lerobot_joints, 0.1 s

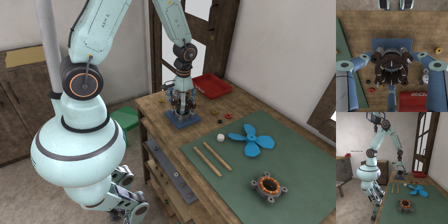R joints 5 20 128 2 25 -66, 360 -32 95, 0 0 -100, 51 86 0, 94, tips 0 -56 147, 47 27 146, -48 27 147. Torso joints 282. Base. Camera -101 -642 666, 42 65 -63, 85 -53 1
{"j1.pos": 5.0, "j2.pos": 19.7, "j3.pos": 128.2, "j4.pos": 1.9, "j5.pos": 24.5, "j6.pos": -66.0, "grip.pos": 66, "thumb_x.pos": 0.0, "thumb_y.pos": -56.1, "thumb_z.pos": 147.0, "index_x.pos": 47.1, "index_y.pos": 27.2, "index_z.pos": 146.5, "middle_x.pos": -47.8, "middle_y.pos": 27.2, "middle_z.pos": 146.6, "t1.pos": 282.2, "forward.pos": 0.0, "left.pos": 0.0, "turn_left.pos": 0.0}

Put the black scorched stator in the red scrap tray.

{"j1.pos": 5.0, "j2.pos": 14.8, "j3.pos": 127.7, "j4.pos": 1.5, "j5.pos": 29.7, "j6.pos": -65.6, "grip.pos": 56, "thumb_x.pos": 0.0, "thumb_y.pos": -36.1, "thumb_z.pos": 145.1, "index_x.pos": 18.8, "index_y.pos": 11.1, "index_z.pos": 140.5, "middle_x.pos": -17.4, "middle_y.pos": 10.4, "middle_z.pos": 140.5, "t1.pos": 282.4, "forward.pos": 0.0, "left.pos": 0.0, "turn_left.pos": 0.0}
